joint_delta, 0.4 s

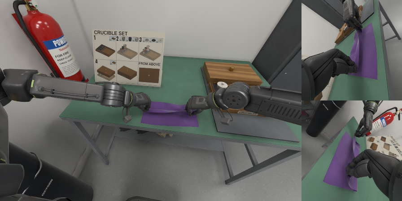R joints 98 54 -109 113 95 -35 -28, 496 -117 44, 24 0 -97, 19 98 5, 0, tips 14 33 105, 20 39 104, 6 42 107, -9 36 48, -19 34 44. L joints 105 50 -118 125 47 -37 44, 483 94 47, 23 1 -97, -61 78 -14, 0, tips 14 -37 105, 19 -44 105, 6 -46 107, -8 -36 48, -19 -35 44. Torso joints 603. Base. Camera 133 12 475, 69 11 -72, 15 -99 0

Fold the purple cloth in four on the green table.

R479517480537422534546500t500511496i498497499m498492496r500500500l501500500 L435516515531389476554500t500488496i499503498m499508496r500501500l500500500 B500500500
